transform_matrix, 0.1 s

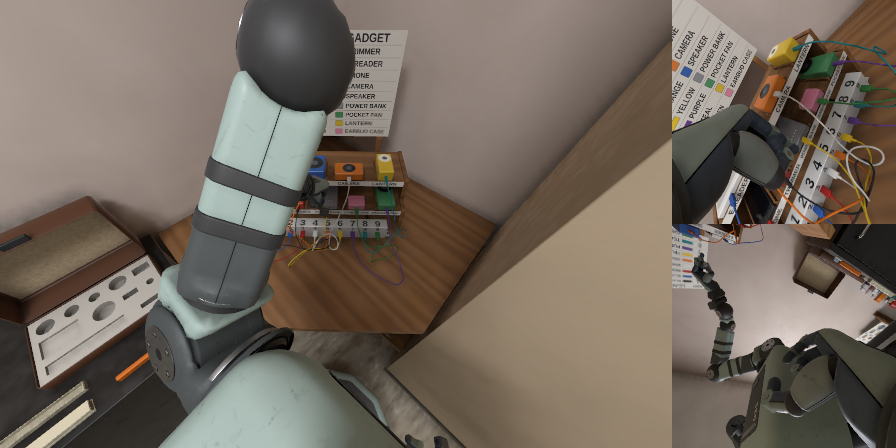R 151 -53 982, 33 26 91, -35 93 -14, 14, tips 15 21 91, 14 58 92, 6 36 62, -9 34 55. L 426 363 1031, 6 4 -100, -97 -22 -6, 0, tips 17 -37 68, 15 -37 104, 5 -37 62, -8 -34 55. Base. Head 39 52. Camera 110 47 1509, 48 39 -78, 64 -77 0
right matrix: 0.878 -0.349 0.329 0.151 0.272 0.927 0.257 -0.053 -0.395 -0.136 0.909 0.982; gripper: 0.014; thumb: 0.015 0.021 0.091; index: 0.014 0.058 0.092; middle: 0.006 0.036 0.062; ring: -0.009 0.034 0.055
left matrix: 0.223 -0.973 0.058 0.426 -0.974 -0.221 0.038 0.363 -0.025 -0.065 -0.998 1.031; gripper: 0.000; thumb: 0.017 -0.037 0.068; index: 0.015 -0.037 0.104; middle: 0.005 -0.037 0.062; ring: -0.008 -0.034 0.055
base: 0.000 0.000 0.000
head: 0.688 0.901

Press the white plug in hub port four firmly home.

right matrix: 0.877 -0.349 0.329 0.151 0.272 0.927 0.257 -0.053 -0.395 -0.136 0.909 0.982; thumb: 0.015 0.020 0.091; index: 0.014 0.057 0.092; middle: 0.006 0.037 0.062; ring: -0.009 0.034 0.054
left matrix: 0.024 -0.999 0.049 0.434 -0.999 -0.022 0.048 0.348 -0.047 -0.050 -0.998 1.056; thumb: 0.018 -0.038 0.067; index: 0.015 -0.039 0.104
